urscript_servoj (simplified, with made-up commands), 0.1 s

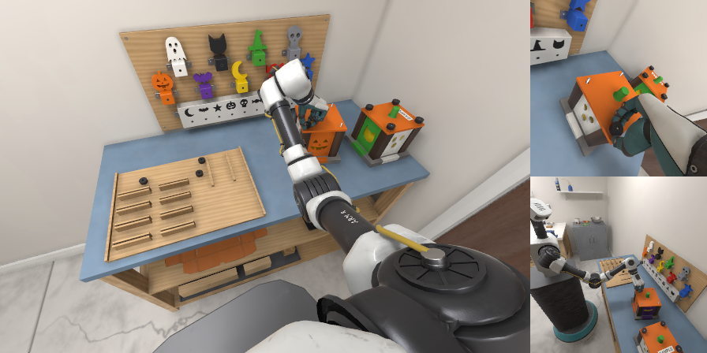R joints 46 18 73 -23 -105 64, 545 -471 180, 0 0 -100, 11 -99 0, 18, tips 8 30 123, 24 61 125, 5 63 125, -10 43 56, -22 42 51. Torso joints 346. Base. Head -29 49. Camera 79 -41 641, 55 -31 -78, -48 -88 2
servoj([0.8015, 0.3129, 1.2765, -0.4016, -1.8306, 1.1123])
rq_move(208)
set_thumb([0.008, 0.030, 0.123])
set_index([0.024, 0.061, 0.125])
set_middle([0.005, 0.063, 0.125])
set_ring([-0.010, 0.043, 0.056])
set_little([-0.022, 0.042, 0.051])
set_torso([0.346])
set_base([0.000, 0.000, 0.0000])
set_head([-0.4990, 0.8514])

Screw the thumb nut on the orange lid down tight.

servoj([0.8063, 0.3121, 1.2701, -0.4052, -1.8328, 1.1182])
rq_move(248)
set_thumb([0.026, 0.054, 0.115])
set_index([0.022, 0.053, 0.122])
set_middle([0.005, 0.050, 0.120])
set_ring([-0.011, 0.043, 0.055])
set_base([0.000, 0.000, -0.0002])
set_head([-0.5002, 0.8485])
